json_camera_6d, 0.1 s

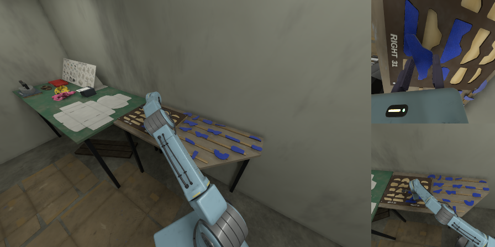R -239 -30 921, -20 64 74, 7 -75 66, 39. Head -26 38. Camera 620, 0 -79 -62
{"arm": {"position": [-0.239, -0.030, 0.921], "rotation": [-0.977, -0.184, -0.108, 0.068, -0.747, 0.662], "gripper": 0.039}, "head": [-0.455, 0.663]}

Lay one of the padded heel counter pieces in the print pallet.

{"arm": {"position": [-0.248, -0.034, 0.942], "rotation": [-0.893, -0.447, 0.062, 0.366, -0.636, 0.679], "gripper": 0.037}, "head": [-0.455, 0.663]}
